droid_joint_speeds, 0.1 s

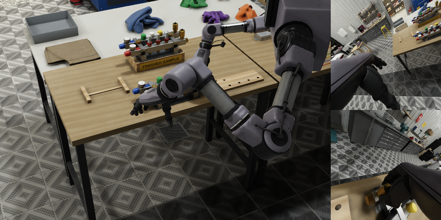R joints -15 46 105 78 -69 -67, 339 -386 113, -1 -1 -100, 35 94 -1, 25, tips 15 27 124, 22 66 125, 5 67 125, -11 40 61, -27 38 56. L joints 23 63 119 80 -86 -3, 480 400 458, 0 0 -100, -82 57 0, 96, tips 15 12 123, 26 -105 124, 5 -106 125, -16 -106 122, -40 -102 103. Torso joints 704. Base. Camera 334 1490 1335, 8 -79 -61, -99 -10 -1

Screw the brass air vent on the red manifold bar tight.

[-0.58, -0.13, 0.46, -1.44, 1.05, 2.41, 0.90, -0.003, -0.017, 0.020, 0.000, 0.000, 0.000, 0.000, 0.008, 0.010, -0.001, 0.012, -0.019, 0.000, 0.000, 0.000, 0.01, -0.01, 0.00, 0.00, -0.01, 0.00, 0.00, 0.000, 0.000, 0.000, 0.000, 0.000, 0.000, 0.000, 0.000, 0.000, 0.000, 0.000, 0.000, 0.000, 0.000, 0.000, 0.000, 0.000, 0.000, 0.00]
